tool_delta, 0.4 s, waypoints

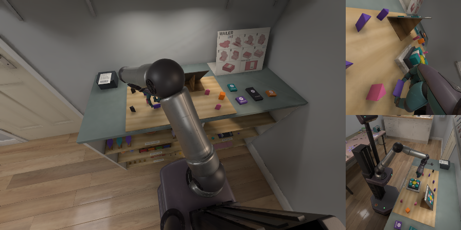R -99 554 476, 10 95 -31, 95 1 31, 26, tips 15 19 125, 15 74 126, 6 44 67, -10 40 59, -21 40 54. Base. Head -12 54. Camera 1417, 0 81 58, 100 0 0

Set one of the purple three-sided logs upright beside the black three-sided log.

R494495497500542500485t501507499i501492499m500500497r500501498l500501498 B500500500
